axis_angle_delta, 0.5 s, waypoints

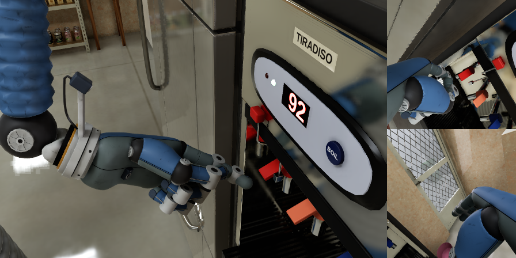R 763 -217 1194, 29 75 -60, 91 -41 -8, 154, tips 26 -17 196, 37 167 199, 7 168 200, -22 168 194. L 799 205 1057, 93 -16 -32, 1 -89 47, 0, tips 56 -124 151, 50 -175 194, 9 -65 104, -18 -60 95. Camera 958 -139 1497, -40 70 -60, 88 47 -4

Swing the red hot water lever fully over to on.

right position: -0.1 0.0 0.0; rotation: 0.38 -0.54 0.75 0.1
left position: 2.7 1.3 2.4; rotation: -0.65 -0.76 -0.07 0.9; thumb: 0.0 0.0 0.0; index: 0.0 0.0 0.0; middle: 0.0 0.0 0.0; ring: 0.0 0.0 0.0
